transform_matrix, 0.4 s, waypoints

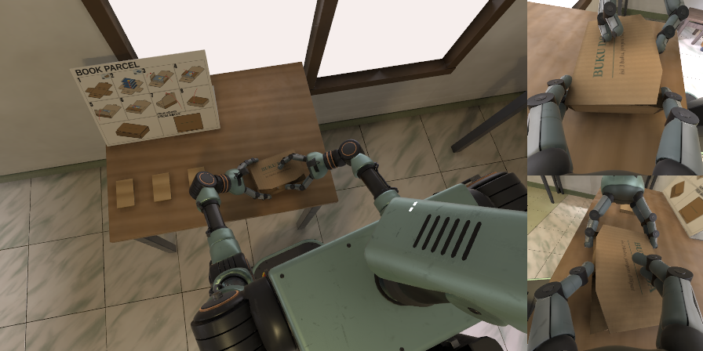R 414 -54 58, 19 85 -48, 97 -11 19, 59, tips 0 -39 145, 12 31 146, -12 44 147. L 447 29 32, -2 -80 -60, -100 3 -1, 121, tips 0 71 146, 12 -67 148, -12 -68 147. Base. Camera 116 178 1151, 29 -14 -95, -40 -92 2
right matrix: -0.110 0.975 0.195 0.414 0.506 -0.114 0.855 -0.054 0.855 0.193 -0.481 0.058; gripper: 0.059; thumb: 0.000 -0.039 0.145; index: 0.012 0.031 0.146; middle: -0.012 0.044 0.147
left matrix: -0.030 -0.999 -0.019 0.447 -0.600 0.033 -0.799 0.029 0.800 -0.013 -0.600 0.032; gripper: 0.121; thumb: 0.000 0.071 0.146; index: 0.012 -0.067 0.148; middle: -0.012 -0.068 0.147
base: 0.000 0.000 0.000

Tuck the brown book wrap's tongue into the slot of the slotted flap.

right matrix: -0.097 0.978 0.187 0.416 0.517 -0.111 0.849 -0.057 0.850 0.178 -0.495 0.055; gripper: 0.047; thumb: 0.000 -0.039 0.144; index: 0.012 0.034 0.146; middle: -0.012 0.034 0.146
left matrix: -0.037 -0.999 -0.021 0.446 -0.601 0.039 -0.799 0.031 0.799 -0.017 -0.601 0.031; gripper: 0.107; thumb: 0.000 0.063 0.148; index: 0.012 -0.053 0.151; middle: -0.012 -0.061 0.149
